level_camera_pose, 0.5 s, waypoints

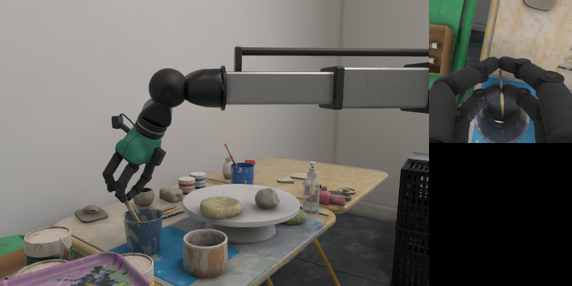R -198 214 708, -46 87 21, 46 3 89, 0, tips 18 -8 146, 18 5 146, -18 9 146, -18 -7 146. Camera 337, 0 16 99, 100 0 0
R451553427454587521546503589000t500500500i500500500m500500500r500500500

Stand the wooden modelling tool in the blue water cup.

R451553427455587521546503589028t500487501i500516501m500513501r500485501
